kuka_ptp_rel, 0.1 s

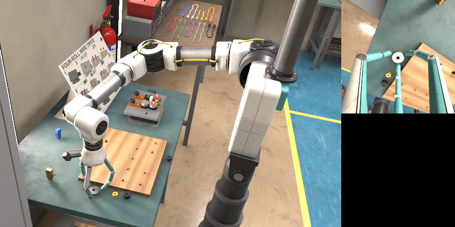R joints 80 0 -102 73 -96 76 -22, 462 166 15, -1 0 -100, 10 -99 0, 46, tips 0 -30 200, 25 14 200, -26 15 200. Torso joints 433. Camera 86 879 918, 17 -80 -57, -95 -29 12

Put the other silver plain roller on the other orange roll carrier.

PTP_REL {A1 -0.05, A2 -0.02, A3 -0.01, A4 -0.14, A5 -0.02, A6 -0.02, A7 -0.10}
GRIP(46.6)
